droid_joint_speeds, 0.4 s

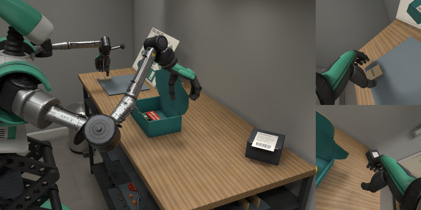R joints 77 46 -29 98 46 -102 33, 605 -300 1015, 0 0 -100, 98 -18 0, 52, tips 15 13 124, 21 80 125, 4 80 125, -13 81 122, -28 83 109. L joints 88 67 -75 75 48 -93 95, 562 564 840, -1 -1 -100, -3 -100 1, 69, tips 15 -5 124, 21 -89 126, 4 -89 125, -13 -89 122, -28 -88 109. Torso joints 163. Base. Camera 91 -1202 1452, 38 82 -42, 91 -42 1

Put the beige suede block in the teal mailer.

[0.00, 0.00, 0.00, 0.00, 0.00, 0.00, 0.00, 0.46, 0.000, 0.000, 0.000, 0.000, 0.000, 0.000, 0.000, 0.000, 0.000, 0.000, 0.000, 0.000, 0.000, 0.000, 0.000, -0.05, -0.01, -0.14, 0.00, 0.02, 0.16, 0.10, 0.42, 0.000, -0.011, 0.000, 0.000, 0.011, 0.000, 0.000, 0.014, 0.000, 0.000, 0.013, 0.000, 0.000, 0.011, 0.000, 0.000, 0.000, 0.000, 0.000]
